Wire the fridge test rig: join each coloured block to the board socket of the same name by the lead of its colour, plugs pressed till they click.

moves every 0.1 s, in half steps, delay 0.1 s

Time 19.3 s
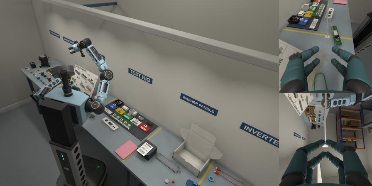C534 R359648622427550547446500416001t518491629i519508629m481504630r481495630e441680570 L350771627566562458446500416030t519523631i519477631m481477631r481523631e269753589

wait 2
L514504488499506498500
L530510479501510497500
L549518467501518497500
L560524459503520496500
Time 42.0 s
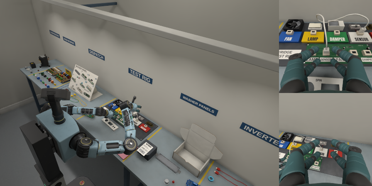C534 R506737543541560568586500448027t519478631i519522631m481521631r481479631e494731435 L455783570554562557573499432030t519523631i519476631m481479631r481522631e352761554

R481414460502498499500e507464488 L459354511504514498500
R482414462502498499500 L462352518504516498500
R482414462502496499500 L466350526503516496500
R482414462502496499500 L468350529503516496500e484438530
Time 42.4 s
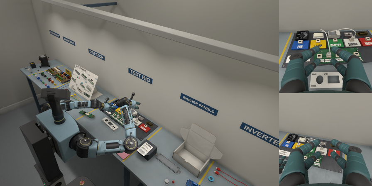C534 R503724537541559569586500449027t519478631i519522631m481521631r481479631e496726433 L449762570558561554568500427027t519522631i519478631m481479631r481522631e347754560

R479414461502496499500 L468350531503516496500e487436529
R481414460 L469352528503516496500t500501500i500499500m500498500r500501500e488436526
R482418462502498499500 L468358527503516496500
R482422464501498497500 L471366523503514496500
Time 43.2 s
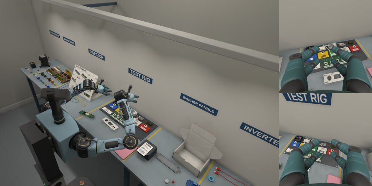C534 R498701527539558571588500452027t519478631i519522631m481521631r481479631e496716431 L441722578568558546556500417029t519523631i519477631m481477631r481523631e345737566

L497488499
hold
R497498499
hold
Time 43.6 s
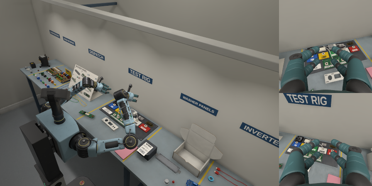C534 R498699527539558572588500452027t519478631i519522631m481521631r481479631e496715431 L440718579568557546556500417029t519523631i519477631m481477631r481523631e345735567

hold
B502504503
B505510508
B509518515
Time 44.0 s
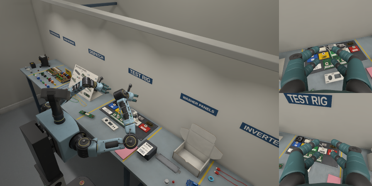C534 R497699527539557572588500453027t519478631i519522631m481521631r481479631e496715432 L439718579568557546556501417029t519523631i519477631m481477631r481523631e345735567

L495502507499502498500 B513525521
B517532527
B520539533
B522545538
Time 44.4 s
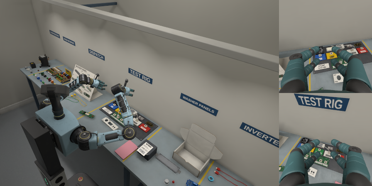C534 R487699548534557575591500458027t519478631i519522631m481521631r481479631e493715449 L426718595565557550561500421029t519523631i519477631m481477631r481523631e334736575

L495498498 B525551542
B527555546
B529559550
B530563552
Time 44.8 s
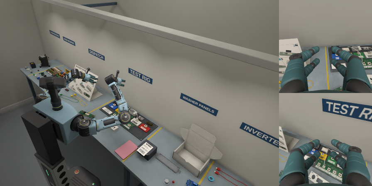C534 R465699583524557578595500470027t519478631i519522631m481521631r481479631e483715484 L398718623559557558570500429029t519523631i519477631m481477631r481523631e310736591

B531566554
B532567556
B532567557
B532567556
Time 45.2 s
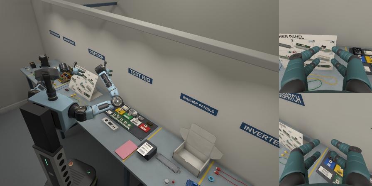C534 R430699624512558581599500485027t519478631i519522631m481521631r481479631e464715528 L358718652549557566580500441029t519523631i519477631m481477631r481523631e277736607

B531567555
B531565553
B529561551
B528557548
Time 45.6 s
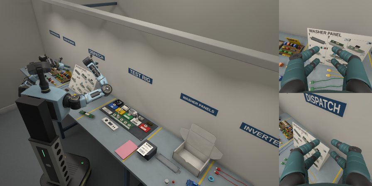C534 R389699658499558582600500501027t519478631i519522631m481521631r481479631e438715569 L313718675538557573589500454029t519523631i519477631m481477631r481523631e241736617

B526553545
B524548540
B521542535
B518536530
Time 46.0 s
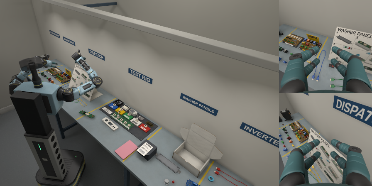C534 R353699681489558581599500514027t519478631i519522631m481521631r481479631e412715600 L276719688529557577594500465029t519523631i519477631m481477631r481523631e210736621

B514529524
B511521518
B507514512
B504507506
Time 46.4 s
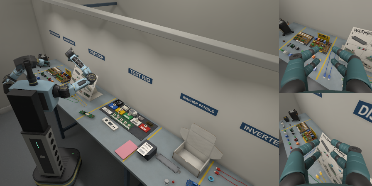C534 R333699690484558580598500520027t519478631i519522631m481521631r481479631e395715615 L256718693524557579596500471029t519523631i519477631m481477631r481523631e192736622

hold
hold
hold
hold
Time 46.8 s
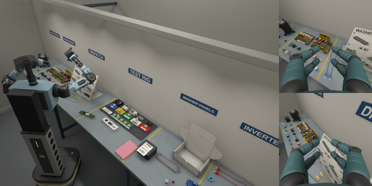C534 R332699691483557580598500521027t519478631i519522631m481521631r481479631e393715617 L255718693523557579596500472029t519523631i519477631m481477631r481523631e190736622

hold
hold
hold
hold
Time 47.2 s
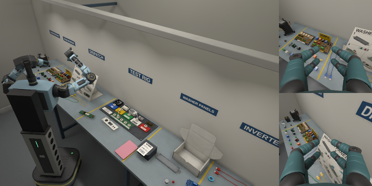C534 R332699691483558580598500521027t519478631i519522631m481521631r481479631e393715617 L254718693523557579596500472029t519523631i519477631m481477631r481523631e190736622

R496508493506492495500
R492518488512482488500
R485532483518468478500
R481542478524456471500
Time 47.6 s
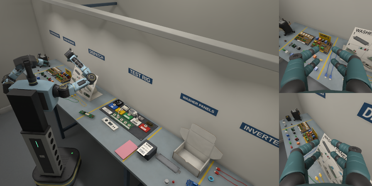C534 R331700690481555581597496525027t519478631i519522631m481521631r481479631e394716616 L255718693523557579596500472029t519523631i519477631m481477631r481523631e190736622

R477548476530448465500
R476552474531446463500
R475552472533444462500
R473552473533444462500
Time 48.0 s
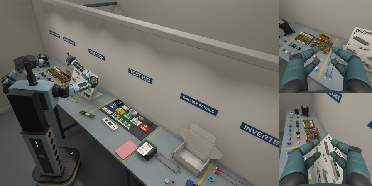C534 R328707687469548582585474547027t519478631i519522631m481521631r481479631e399722611 L255718693523557579596500472029t519523631i519477631m481477631r481523631e190736622

R474552475533444462500
R474552475531444463500
R474550475531444463500
R474550475531444463500
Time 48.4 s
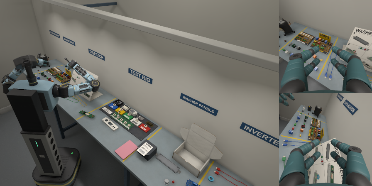C534 R324715684455542579561450562027t519478631i519522631m481521631r481479631e405726604 L255718693523557579596500472029t519523631i519477631m481477631r481523631e190736622

R474550475533444462500
R474550475533444462500
R474548475533442462500e512504479
R474548475533442462500e508502485
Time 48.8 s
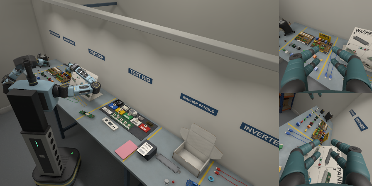C534 R319723680441540570530430565027t519478631i519522631m481521631r481479631e408729598 L255718693523557579596500472029t519523631i519477631m481477631r481523631e190736622

R475548477533444462500
R475548477533444462500
R473548477533444462500
R472548476533444462500
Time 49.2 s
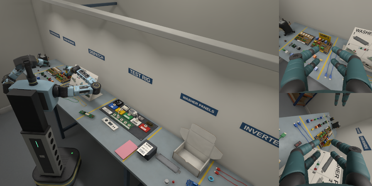C534 R315731676431543558496417556027t519478631i519522631m481521631r481479631e409729596 L255718693523557579596500472029t519523631i519477631m481477631r481523631e190736622

R472548476533442462500
R472546476533444462500
R472546476533442462500
R472548476533444462500
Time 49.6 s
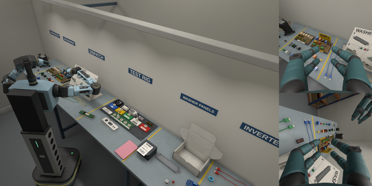C534 R311738673425549544465413536027t519478631i519522631m481521631r481479631e407732598 L255718693523557579596500472029t519523631i519477631m481477631r481523631e190736622

R472548476533444462500
R471548476533444462500
R471548476533444462500
R470548475533444462500
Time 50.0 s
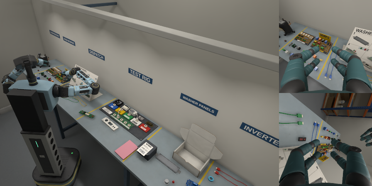C534 R307746669424558531442419507027t519478631i519522631m481521631r481479631e404734602 L255718693523557579596500472029t519523631i519477631m481477631r481523631e190736622

R472548476533444462500
R472550474533444459500
R471550476533444459500
R470550475532444460500e464498540
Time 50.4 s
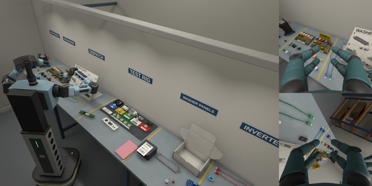C534 R303754666430568520429434475027t519478631i519522631m481521631r481479631e400736608 L255718693523557579596500472029t519523631i519477631m481477631r481523631e190736622

R470550475533444462500e463498538
R470552475533444462500e461494539
R472554474533444462500
R472556474533444462500
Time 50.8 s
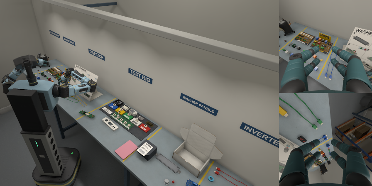C534 R298762662440579513430456444027t519478631i519522631m481521631r481479631e394736613 L255718693523557579596500472029t519523631i519477631m481477631r481523631e190736622

R472558474533444462500
R470562475533446462500
R472564474531448463500
R472566476530452465500
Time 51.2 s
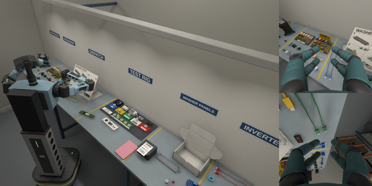C534 R294771659453588512443480420027t519478631i519522631m481521631r481479631e388736618 L255718693523557579596500472029t519523631i519477631m481477631r481523631e190736622

R479562479524460471500
R486554485516470479500
R493536490510482488500
hold
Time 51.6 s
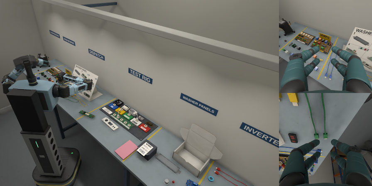C534 R291781656464592514460498409027t519478631i519522631m481521631r481479631e383737622 L254718693523557579596500472029t519523631i519477631m481477631r481523631e190736622

R500508496
hold
hold
hold
R498510501503500505500t500502500i500497500m500496499r500504500
